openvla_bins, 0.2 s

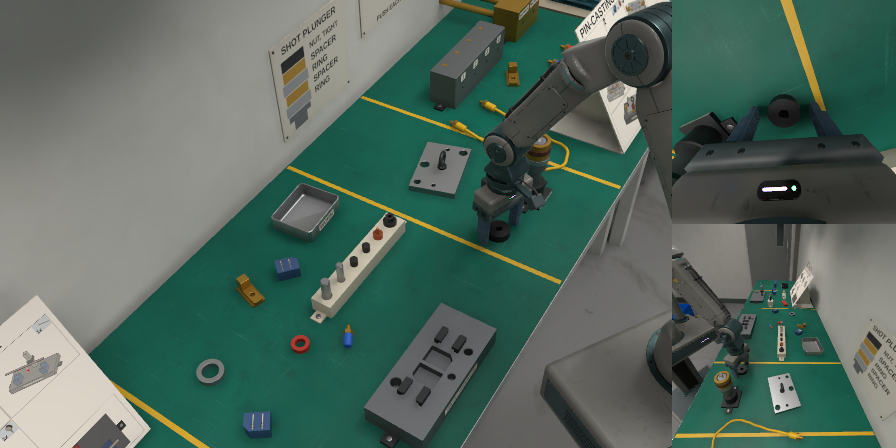R 324 9 1490, 8 69 72, -81 46 -35, 72. Base. Camera 1117, -8 -69 -72

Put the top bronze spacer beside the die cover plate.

126 115 114 128 128 128 167 128 128 128
